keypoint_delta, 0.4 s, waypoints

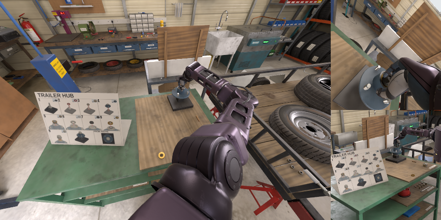R 102 437 614, -2 100 2, -23 -2 97, 19, tips 13 15 104, 15 57 105, 6 37 62, -8 34 55, -18 33 50. Base. Head -57 47. Camera 1464, 0 73 68, 100 0 0

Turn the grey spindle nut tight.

R528502506502499495496499504t500500500i498510501m500500500r500500501l501500499 B500500499
